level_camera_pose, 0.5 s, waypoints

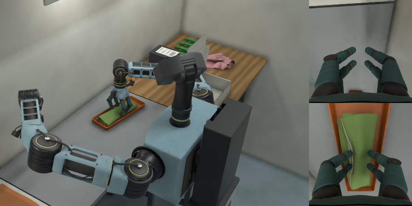R -85 1133 1560, 0 100 0, 77 0 -64, 33, tips 18 -25 131, 19 24 130, -19 24 131, -19 -29 131. L -381 1060 1189, 0 100 0, -84 0 55, 20, tips 19 18 131, 19 -18 131, -19 -18 131, -19 18 131. Base. Camera 1162, 4 57 82, 100 -7 0
R479783640500600500577500436033t500500500i500500500m500500500r500500500 L405765547500600500416500555020t500500500i500500500m500500500r500500500 B500500500

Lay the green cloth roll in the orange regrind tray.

R479773640500600500577500436038t500499500i500503500m500503500 L405765548500600500416500555019
